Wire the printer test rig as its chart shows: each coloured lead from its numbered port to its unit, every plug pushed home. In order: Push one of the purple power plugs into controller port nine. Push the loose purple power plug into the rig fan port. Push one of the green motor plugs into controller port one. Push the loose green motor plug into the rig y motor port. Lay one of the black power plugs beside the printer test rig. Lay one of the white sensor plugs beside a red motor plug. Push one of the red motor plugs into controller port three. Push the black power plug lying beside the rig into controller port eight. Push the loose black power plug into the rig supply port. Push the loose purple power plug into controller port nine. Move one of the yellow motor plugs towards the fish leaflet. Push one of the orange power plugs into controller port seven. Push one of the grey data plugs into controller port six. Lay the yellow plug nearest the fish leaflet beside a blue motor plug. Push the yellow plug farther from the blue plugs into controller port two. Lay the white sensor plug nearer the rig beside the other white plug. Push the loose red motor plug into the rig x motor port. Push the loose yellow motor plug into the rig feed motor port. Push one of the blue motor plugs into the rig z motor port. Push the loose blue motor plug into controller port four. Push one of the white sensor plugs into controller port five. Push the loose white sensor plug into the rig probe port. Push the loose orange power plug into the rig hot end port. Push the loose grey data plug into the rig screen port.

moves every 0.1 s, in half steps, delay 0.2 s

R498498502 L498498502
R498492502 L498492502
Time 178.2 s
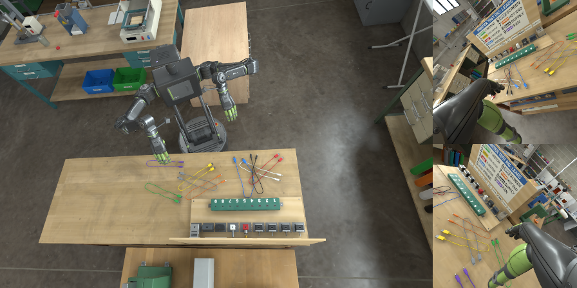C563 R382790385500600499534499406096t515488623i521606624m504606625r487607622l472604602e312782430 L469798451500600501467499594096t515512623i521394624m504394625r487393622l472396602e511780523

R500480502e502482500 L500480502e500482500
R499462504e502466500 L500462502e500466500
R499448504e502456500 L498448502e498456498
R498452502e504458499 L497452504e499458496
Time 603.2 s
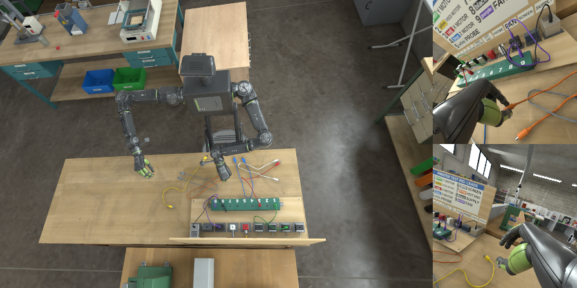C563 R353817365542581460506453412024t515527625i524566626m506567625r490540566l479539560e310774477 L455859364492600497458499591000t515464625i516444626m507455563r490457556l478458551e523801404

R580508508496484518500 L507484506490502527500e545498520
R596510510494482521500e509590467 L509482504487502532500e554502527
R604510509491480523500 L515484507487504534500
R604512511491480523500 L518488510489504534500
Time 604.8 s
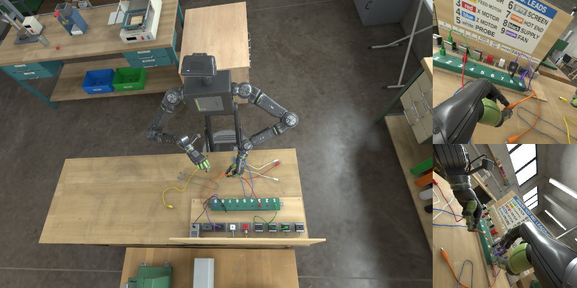C563 R438829372520581445574451454024t515527625i524566626m506567625r490540566l479539560e345831437 L464849368421556476467493594000t516464624i516444626m507455563r490457556l478458551e561808437

R577530502478480508500
R554538495478480506500
R533538488485486503500
R517530487
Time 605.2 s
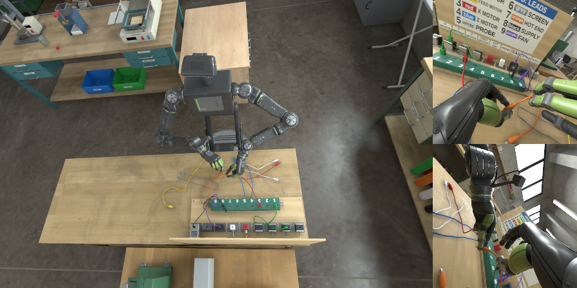C563 R454834372523574437582450471024t515527625i524566626m506567625r490540566l479539560e355835434 L465849368421556476467493594000t516464624i516444626m507455563r490457556l478458551e561808437

R508516493
hold
R498500502
hold
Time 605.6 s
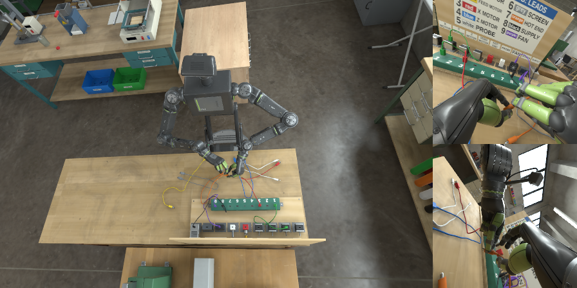C563 R458840370526571435583449477024t515527625i524566626m506567625r490540566l479539560e358837434 L465849368421556476466493594000t516464624i516444626m507455563r490457556l478458551e561808437

hold
hold
R496498501 L498498502
R494496501 L496498501
R494496501 L496498501
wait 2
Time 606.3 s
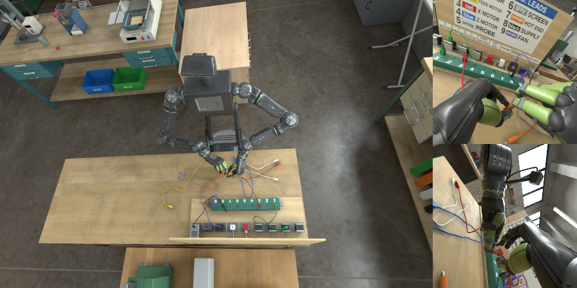C563 R458840369526572435583449477024t515527625i524566626m506567625r490540566l479539560e357837434 L464849368421556476466493594000t516464624i516444626m507455563r490457556l478458551e561808437

hold
hold
R502506498502498500500
R506512493504498499500
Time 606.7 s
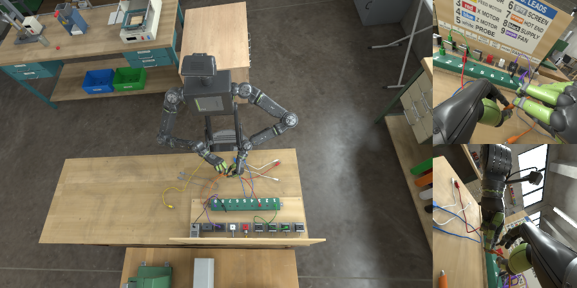C563 R457840369526572435583449477024t515527625i524566626m506567625r490540566l479539560e357837434 L464849368421556476466493594000t516464624i516444626m507455563r490457556l478458551e561809436

R506514489506496499500
R506516491506496499500
R506514493
R507510497
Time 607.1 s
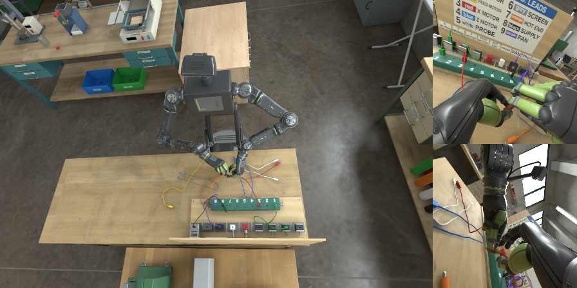C563 R459843367527574438583450477024t515527625i524566626m506567625r490540566l479539560e357836433 L464849368421556476466493594000t516464624i516444626m507455563r490457556l478458551e561809436

R502506500
hold
Ri500501500
R500498502
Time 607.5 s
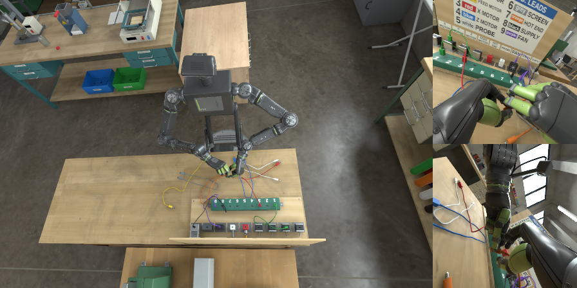C563 R460845367528574439583450477024t515527625i524566626m506567625r490540566l479539560e358836432 L464849368421556476466493594000t516464624i516444626m507455563r490457556l478458551e561809436

Rt500505500i500495500m500495500
R500498500502498498500
R500498500t500505500i500495500m500495500 Lt501485495
R500498500502498500500t500505500i500494500m500495500
Rt500505500i500494500m500495500
Rt500501500i500494500m500495500
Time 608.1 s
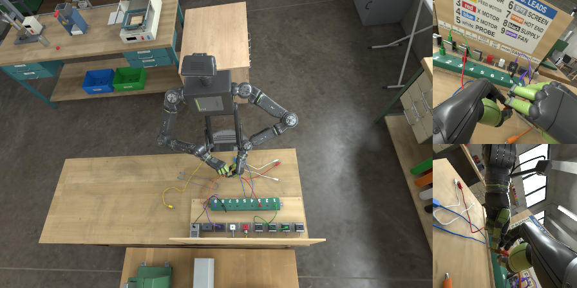C563 R460845366529575440583450477014t515532625i524561626m506561625r490540566l479539560e358835431 L464850368421556476466493594000t516464624i516444626m507455563r490457556l478458551e561809436

Rt500499500i500493500m500495500
Ri500498500m500495500
Ri499500499m500495500
Rt501507498i499496498m500499499
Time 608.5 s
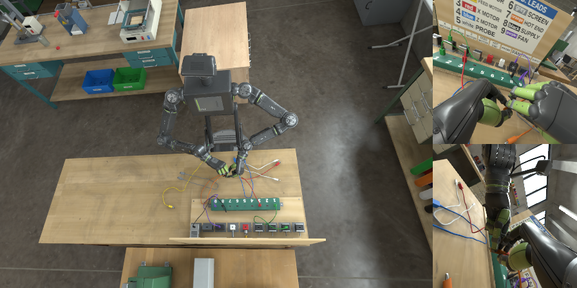C563 R460845366529575441584450477007t515533625i524555627m506555626r490540566l479539560e358835431 L464850368421556476466493594000t515464624i516444626m507455563r490457556l478458551e561809436

Rt501511497i499493498m500499498r500500498l500501498
Rt501514496i498491497m500498497r500500497l501500497
Rt501509498i498492498m500499499l501500497
Rt502507498r500500497l501500497 Lt501488496i502512495
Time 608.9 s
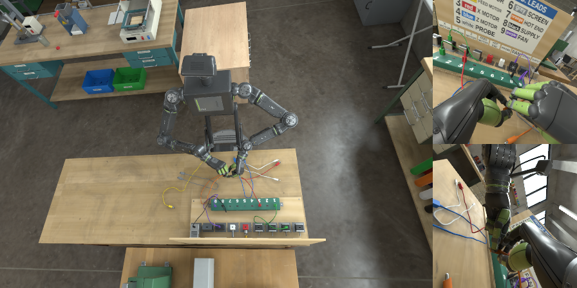C563 R460845366529575441584450477003t514535624i525555626m506552624r490540565l479539559e358835431 L464850368421556476466493594000t515464624i516444626m507455563r490457556l478458551e561809436

Rt502508498r500500497 Lt501496499i501504499
Rt502510497i498491497m500498499r500500497l500500498 Lt500501500i500499500
Rr500500497l500500498 Lt500503500i499497500
Rl500500498 Lt500505500i499496500
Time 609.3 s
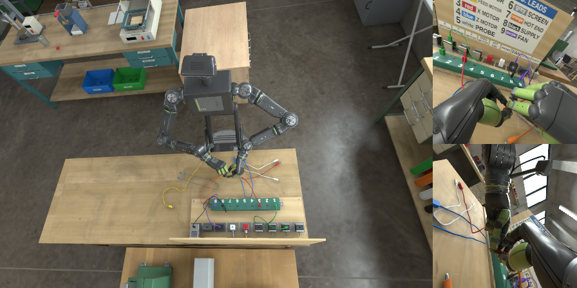C563 R460845366529575441584450477003t514536624i524555627m506552624r490540562l479539555e358835431 L464850368421556476466493594000t515464624i516443626m507455563r490457556l478458551e561809436

Rt502509497i498492497r500501497l500501498 Lt500509500i499490499m500502503r500502504l501502502
Lt500505500i499493499m500501503l500501503
Li500496499m500501507r500502507l501502506
Ll500501504
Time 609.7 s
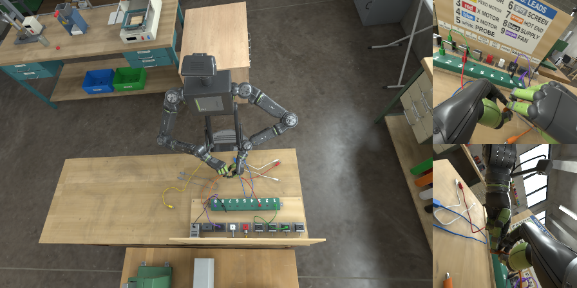C563 R460845366529575441584450477002t514536624i524554626m506552624r490540558l479540553e358835431 L464849368421556476467493594010t515471624i515436626m507456565r490458558l479459552e561809436

Rt502509498r499501499l500501499 Li500501500m500500503r500500504
Lm500500502r500500502l500500502
Lm500500502r500500502
Rr500502499 Lr500500502l500500502
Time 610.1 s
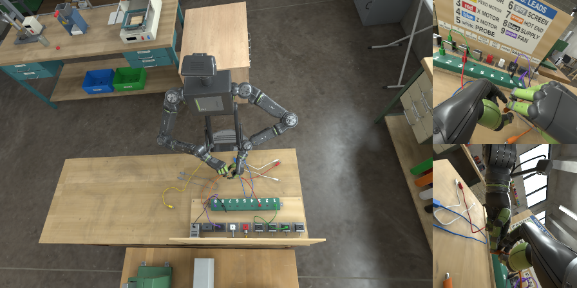C563 R460845366529575441584450477002t514535624i525554626m506552624r490541557l479541552e358835431 L464849368421556476467493594012t515472624i515434625m507457570r490460563l478460557e561809436

Lm500500502
Lm499500502
Rt502510497m500498499 Lt500506500i500494500
Rt503511497i498492497m500497499 Lt500507500
Lm500500501
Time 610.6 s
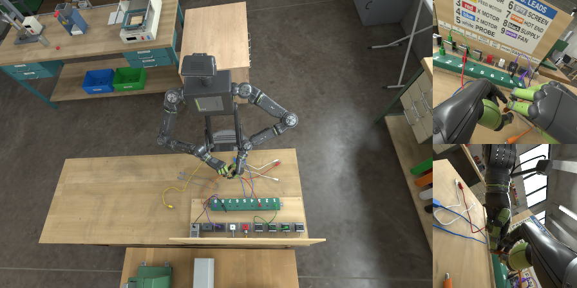C563 R460845366529575441584450477002t513535624i524554626m506552624r490543556l478541551e358835431 L464849368421556476466493594013t515473624i515433625m506457573r490459566l478460559e561809436

hold
Rt502511497
hold
hold
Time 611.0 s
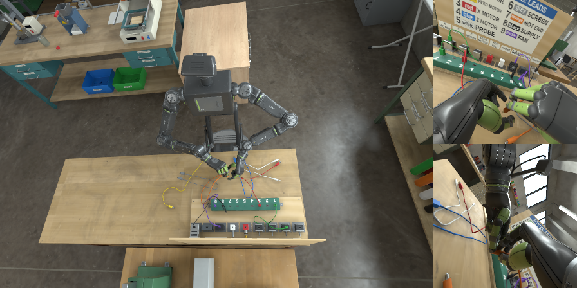C563 R460845366529575441584450477002t514536625i525554626m506552624r490543556l478541551e358835431 L464849368421556476466493594021t515479624i515428625m506457574r490459566l478460559e561809436

hold
hold
L504492503
L511488506
L527478510
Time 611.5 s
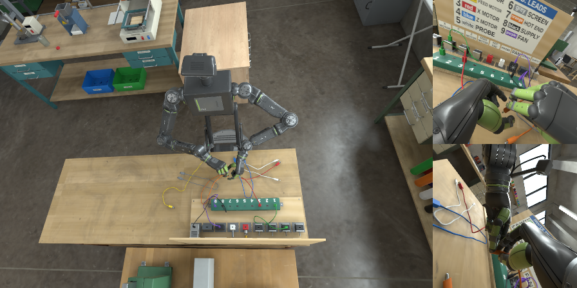C563 R460845366529575441584450477002t513536625i525553626m506552624r490543556l478541551e358835431 L464849368421556476466493594021t515479624i515428625m506457574r490459566l478460559e561808437

R498494502 L542468513498500498500
R501478494499502506500 L563458509494506489500
R506460483496502511500 L579452504488512481500
R517448457494502517500 L589452496484514476500
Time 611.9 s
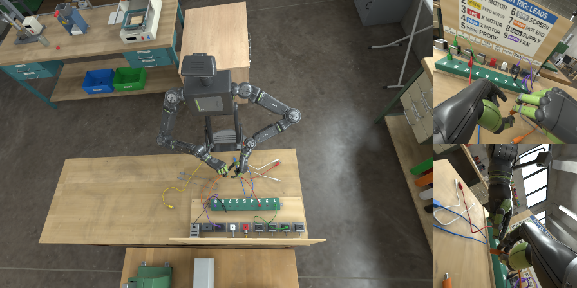C563 R460845366528575441584451477002t513536625i525553626m506552624r490543556l478541551e358835431 L471844370421557476467494594021t515479624i515428625m506457574r490459566l478460559e565804440

R524452432493502523500 L592454491485514474500
R527468420493500525500t503512496i497491497 L593454485484512476500
R523492417491500523500t503514496m500496499 L591456486483512476500
R514510415491500523500t503515495i497490496m499495498 L588456488481512476500
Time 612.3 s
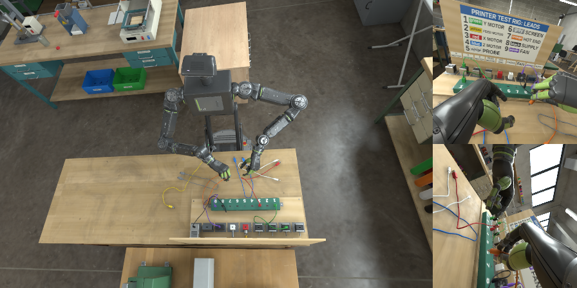C563 R464835355516576437590462478002t513536625i525553626m506552624r490543556l478541551e364827419 L491835368430568476477509597021t515479624i515428625m506457574r490459566l478460559e574790452

R506520413491500523500t503516495i497489496 L586456489481510476500
R500510412490500520500m499495497e542450464 L582460490482510478500
R498498414490498518500i497489496 L575464491482508480500
R498500432492498519500 L570464490481506482500
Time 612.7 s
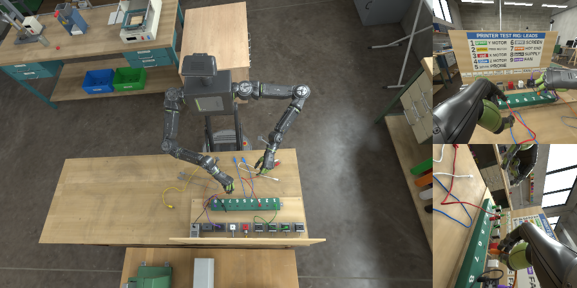C563 R467838335503574433595477479001t513537624i525554626m506551624r490543556l478541551e375817409 L511827365440575472487526596021t515479624i515428625m506457574r490459566l478460559e577782463

R498516461492498517500 L567468491483506482500
R497528483490498516500 L565468493483506484500
R495532493t504513496m500496499 L558470494482506486500
R498530500497500504500t503510497i497490497m500498499l500501499 L550474494484504487500
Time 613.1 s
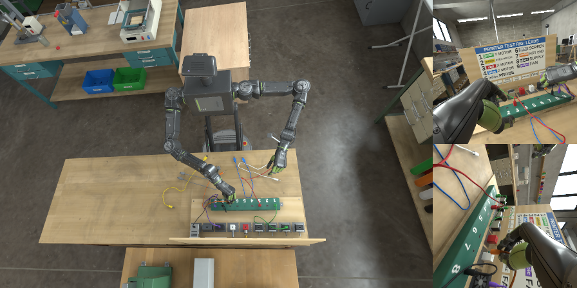C563 R466840322494569428598489482000t513538624i525554627m505550624r490543556l478541551e383808404 L528820362449578465496539592021t515479624i515428625m506457574r490459566l478460559e578779471

R496520501 L531482498
Rt503511497m500497499 L508490500496502497500
L498496502
hold
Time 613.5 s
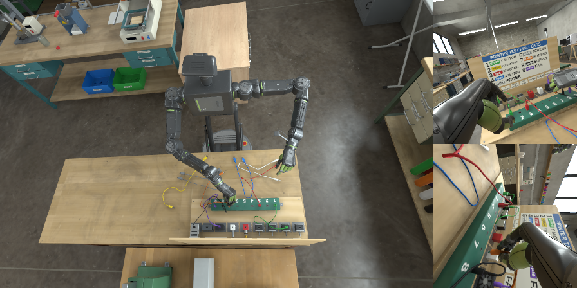C563 R466845321492568427598492482000t512537624i525553627m506550624r490543556l478542551e385810405 L537816360453578459501547588021t515479624i515428625m506457574r490459566l478460559e578778474

hold
hold
hold
L495496503
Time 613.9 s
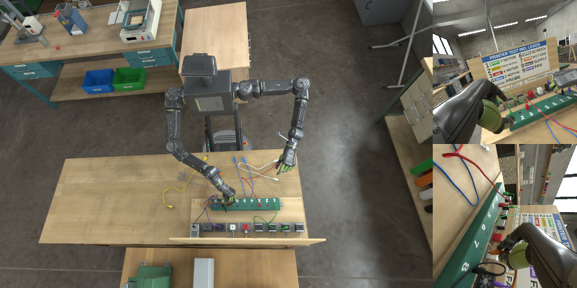C563 R466845321492568427598492482000t512537625i525553627m506550625r490543556l478542550e385810405 L537816360453578459502547588021t515479624i515428625m506457574r490459566l478460559e578779474

hold
L495496503
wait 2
R498502502509498494500
R496506499521496488500
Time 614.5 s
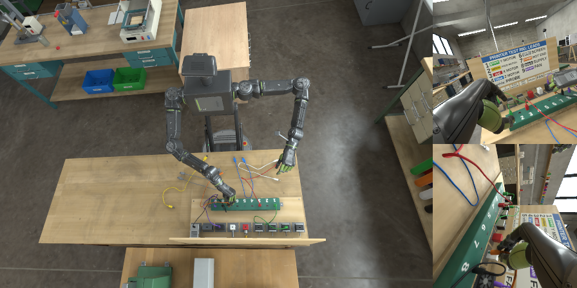C563 R466845321492568427598492482000t512537625i525553627m506550625r490543556l478542550e385810405 L537816360453578459502547588021t515479624i515428625m506457574r490459566l478460559e578779474

R494508499525496487500
R496508499523496488500
R498504500514498491500
R498498502
